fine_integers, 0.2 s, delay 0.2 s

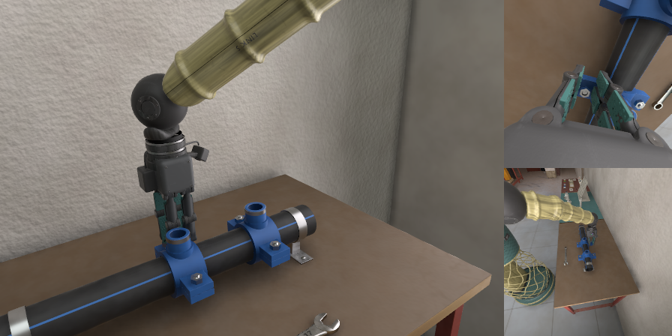R 839 2 100, 0 0 -100, -100 -5 0, 25. Camera 249 182 453, 80 -46 -37, -51 -86 -4
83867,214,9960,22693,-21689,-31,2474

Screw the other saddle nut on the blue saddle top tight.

84542,676,10093,26730,-16470,-15,3117
